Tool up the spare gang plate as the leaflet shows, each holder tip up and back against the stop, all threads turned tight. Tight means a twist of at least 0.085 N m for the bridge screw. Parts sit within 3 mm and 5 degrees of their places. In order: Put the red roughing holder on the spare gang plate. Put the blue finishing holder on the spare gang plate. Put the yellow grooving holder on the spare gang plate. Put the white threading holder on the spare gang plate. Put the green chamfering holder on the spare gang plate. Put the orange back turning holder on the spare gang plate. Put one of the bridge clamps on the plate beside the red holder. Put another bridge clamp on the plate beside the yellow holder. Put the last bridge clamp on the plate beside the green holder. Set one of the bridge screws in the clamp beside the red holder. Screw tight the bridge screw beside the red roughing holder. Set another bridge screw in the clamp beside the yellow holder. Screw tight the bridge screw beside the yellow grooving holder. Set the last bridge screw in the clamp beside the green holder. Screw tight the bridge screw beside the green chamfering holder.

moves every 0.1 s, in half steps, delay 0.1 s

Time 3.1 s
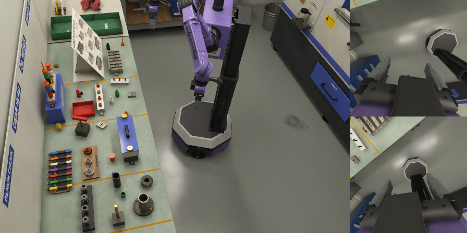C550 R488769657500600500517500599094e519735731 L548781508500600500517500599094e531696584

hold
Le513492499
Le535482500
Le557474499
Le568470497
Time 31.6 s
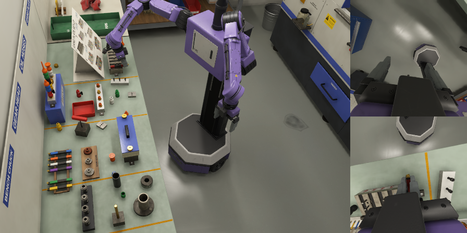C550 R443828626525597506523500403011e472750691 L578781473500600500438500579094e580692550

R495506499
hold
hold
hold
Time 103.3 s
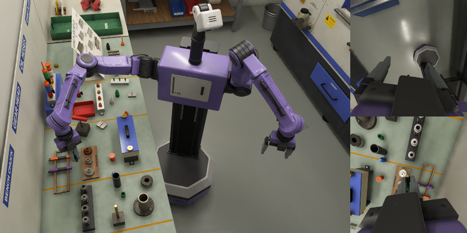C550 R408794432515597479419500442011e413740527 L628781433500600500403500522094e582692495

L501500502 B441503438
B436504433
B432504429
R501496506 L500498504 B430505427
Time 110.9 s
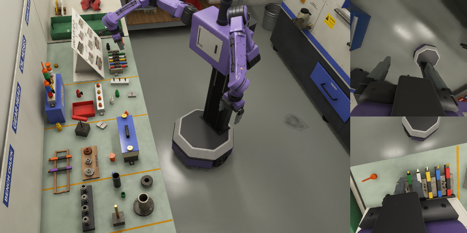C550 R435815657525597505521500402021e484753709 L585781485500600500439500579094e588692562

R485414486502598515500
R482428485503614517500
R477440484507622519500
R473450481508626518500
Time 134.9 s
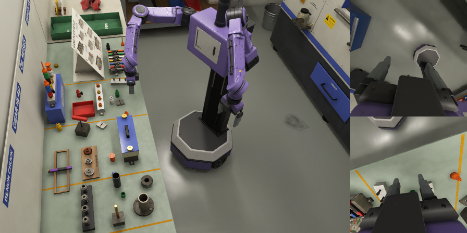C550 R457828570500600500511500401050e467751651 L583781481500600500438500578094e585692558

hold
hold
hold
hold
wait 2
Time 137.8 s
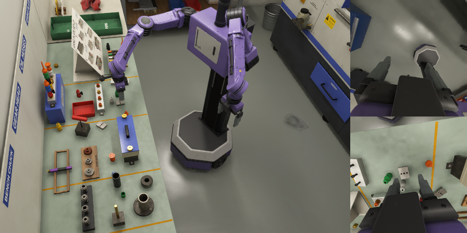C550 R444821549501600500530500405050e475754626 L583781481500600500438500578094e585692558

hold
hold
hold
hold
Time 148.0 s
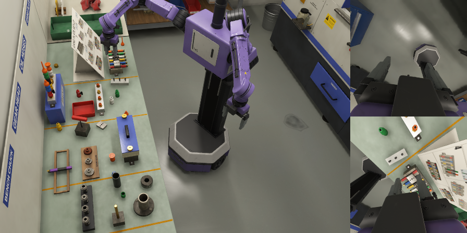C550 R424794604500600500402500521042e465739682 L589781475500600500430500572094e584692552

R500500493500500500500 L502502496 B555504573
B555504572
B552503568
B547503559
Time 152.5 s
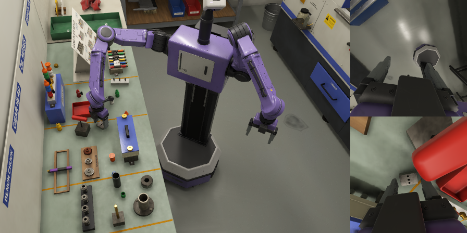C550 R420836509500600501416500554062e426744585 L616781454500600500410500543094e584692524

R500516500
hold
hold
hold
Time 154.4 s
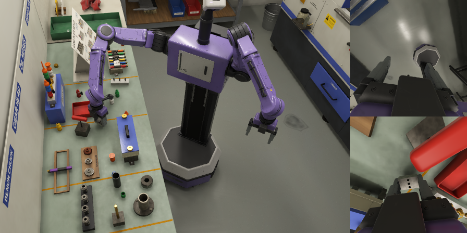C550 R420829509500600500417500555047e426742586 L615781454500600500410500543094e584692524

R500354507500544500500e509454534
R492356518502564499500e512450537
R488364530502578499500e514452543
R481392546502584499500e510466552
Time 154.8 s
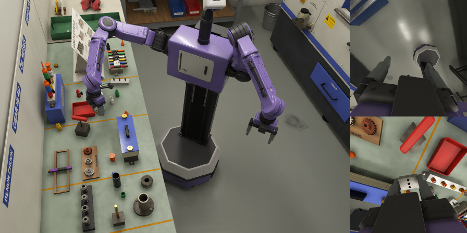C550 R420806511500600500433500574047e428735592 L616781454500600500410500543094e584692524

R478424554500582500500e506484557
R482458545501560502500e504492542
hold
hold
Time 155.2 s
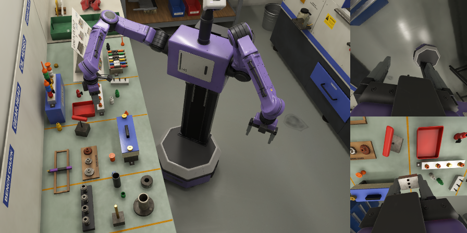C550 R417794518500600499467501595047e429731600 L616781454500600500410500543094e584692524

R499498503502504499500
hold
hold
hold
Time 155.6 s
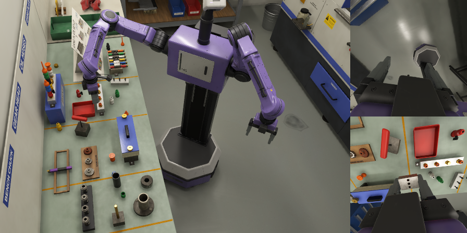C550 R416794518500600500471500596047e429731601 L616781454500600500410500543094e584692524

R500498500 B498500502
B494500509
B489500520
B483499534
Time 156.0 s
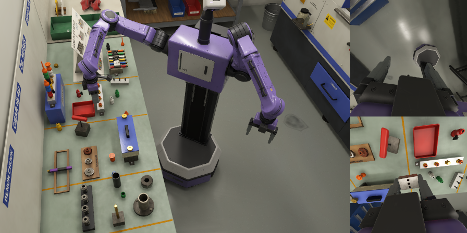C550 R417794519500600501470500595047e430731602 L617781455500600500410500543094e585692525

R505494501 L507498505 B476499547
B470498557
R505496501 B466497568
B462496576
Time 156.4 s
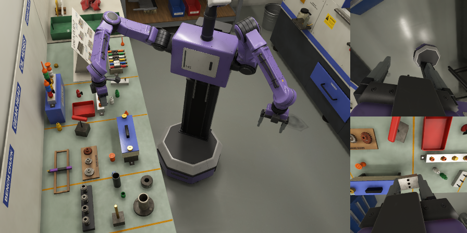C550 R430794513500600500460500591047e432731598 L635781472500600500405500533094e594692536

R503498498 L504500502 B458496581
B454495584
B452494587
B450494588
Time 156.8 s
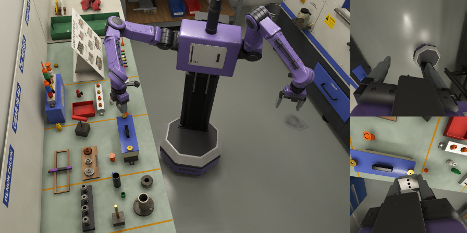C550 R456794502500600501440499580047e439730586 L665781508500600500401500511094e610692560

B450494586
B450494585
B450494583
B452494578
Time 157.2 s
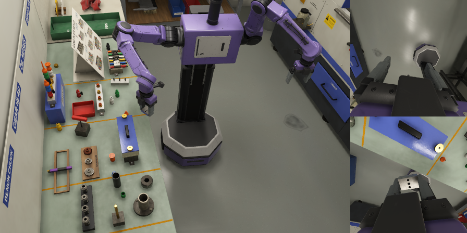C550 R488794499500600501422500563047e451730575 L689781558500600500401500485094e623691594

B455495572
B458495565
R497500499 L498500497 B461496558
B466496552
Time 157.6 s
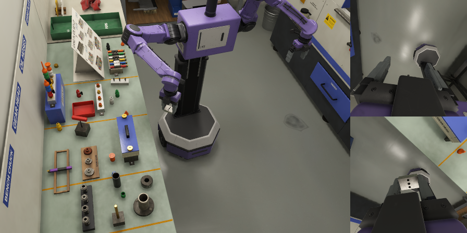C550 R515794503500600500410500544047e462730569 L698781605500600500407500464094e626691626

R497500499 L498500497 B472497543
B477497535
R498502497 B483498524
L500500496 B489498515
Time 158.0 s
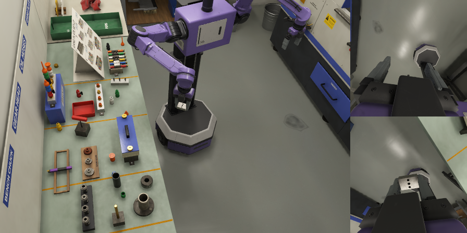C550 R530794509500600500405500532047e470730567 L699781634500600500412500452094e624691647

R495500499 L499500494 B495498506
B495498499
R499500498 B489498490
B478498480
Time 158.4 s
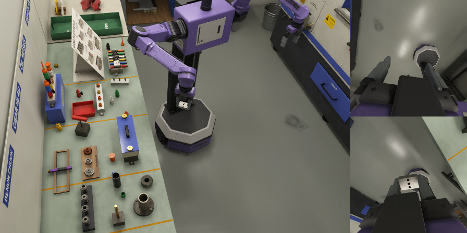C550 R531794510500600501405500531047e471731568 L698781637500600500413500451094e623692651

R497494506 L497498506 B467499466
R493492511 B458500450
L491494505 B450502439
B443503434
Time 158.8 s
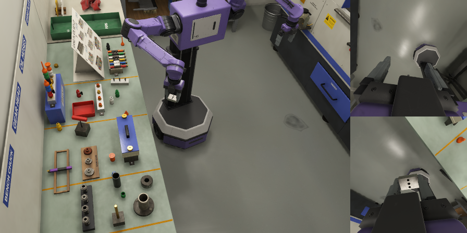C550 R513794526500600500407499537047e460731584 L689782640500600500410500457094e616692659

R497500502 B437504431
R500496504 B433505430
R501494506 L503500505 B430506428
B429506429
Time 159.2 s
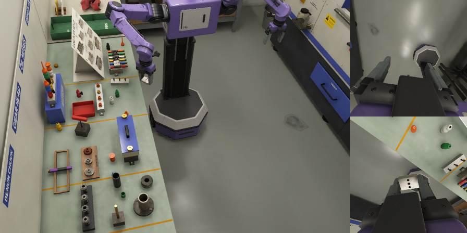C550 R476794560500600501415500553047e435731625 L669781640500600500403500474094e602692672

B429506432
B432506436
B436506440
L504502500 B441505447
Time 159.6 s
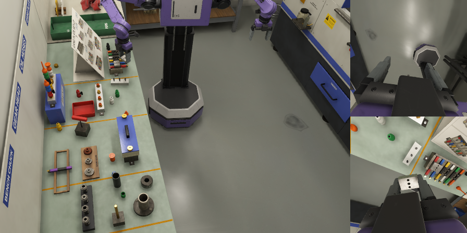C550 R444794605500600500427500569047e416731677 L649781646500600500400500493094e589692690

L504502500 B448504456
R505498497 B456503464
B466503472
B475503481
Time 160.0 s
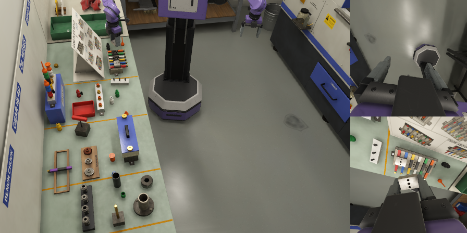C550 R428794640500600500437500578047e409731717 L637781654500600500400500507094e582692705

R502502492 B486502491
L502502496
hold
R503500494
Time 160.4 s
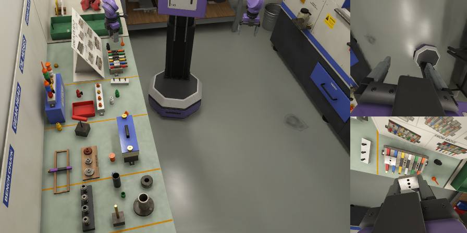C550 R426794647500600500439500579047e409731728 L635781657500600500400500509094e581692710

hold
hold
L500498504
hold
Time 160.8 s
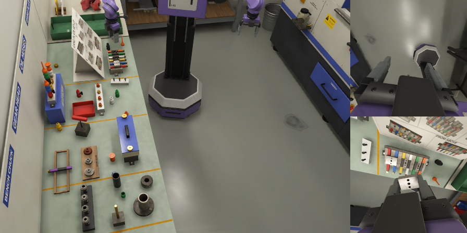C550 R426794646500600500439500579047e409731728 L635781656500600500400500509094e581692710

hold
hold
hold
hold
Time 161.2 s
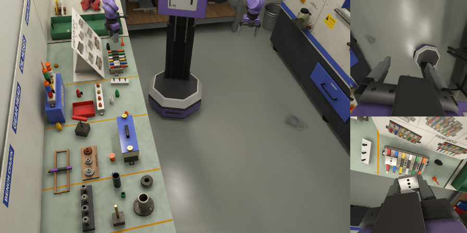C550 R426794646500600500439500579047e409731728 L635781655500600500400500509094e581692710

R501504495500518500500 B500500500
R502516487500536500500
R503542482500554500500
R503570482498564501500
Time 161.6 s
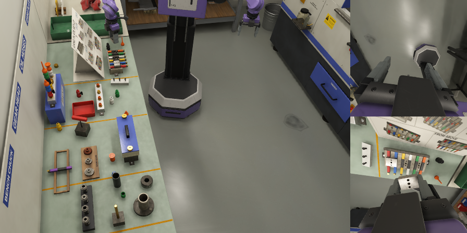C550 R426795645500600501448500585047e410730727 L635781656500600500400500509094e581692710

R504594486498556501500e504514472
R500606493498542501500e500526472
R501598497
R499578498
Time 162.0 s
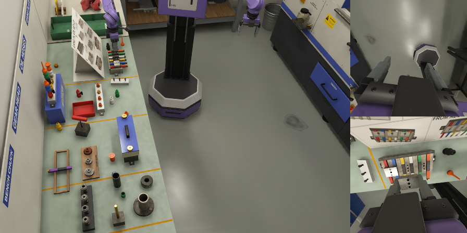C550 R426810643500600500475500597047e411731723 L635781656500600500400500509094e581692710

R500550500
hold
R501508502
hold
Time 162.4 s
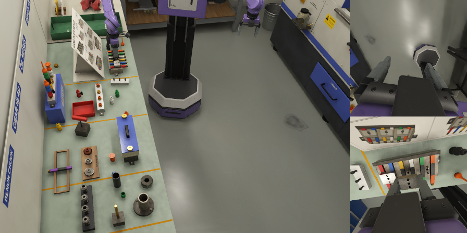C550 R426818643500600500477500597047e411734720 L635781655500600500400500509094e581692710

hold
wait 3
R499514498501500497500
R496528498
R496536498
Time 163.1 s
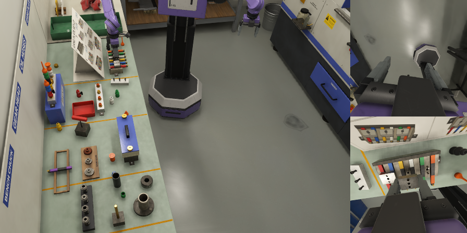C550 R426819643500600500477500597047e411734720 L635781656500600500400500509094e581692710

R496534498
R499526498
R500522500
R500518500
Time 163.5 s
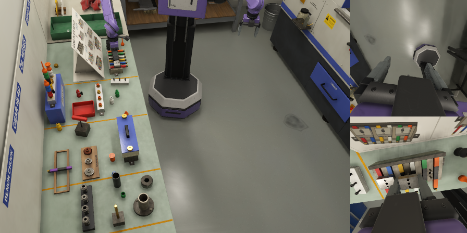C550 R425824642501600500477500597047e411735718 L635781655500600500400500509094e581692710

R501516502
R501512502
hold
hold
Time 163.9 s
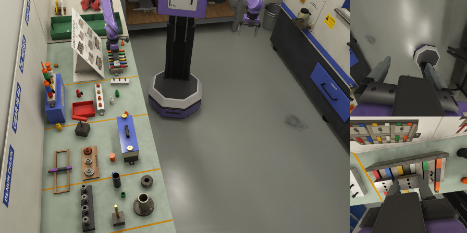C550 R425827642501600500477500597047e411736717 L635781656500600500400500509094e581692710

hold
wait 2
R500500500500500500510
R500498500500500500507
hold
